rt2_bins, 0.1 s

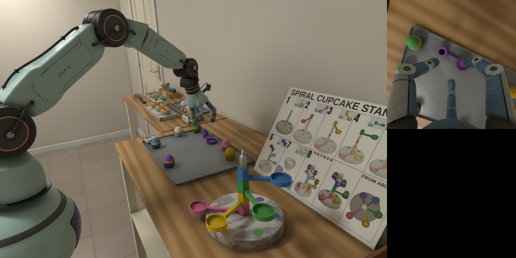R 652 253 977, 31 11 -94, -10 -98 -15, 55, tips 0 -36 146, 31 18 147, -31 18 147. Base. Camera 140 -759 1344, 39 86 -33, 90 -44 -8

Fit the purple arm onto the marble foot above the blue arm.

0 131 136 126 128 128 128 156 128 128 128 128 128 128 128 128 128 128 128 128
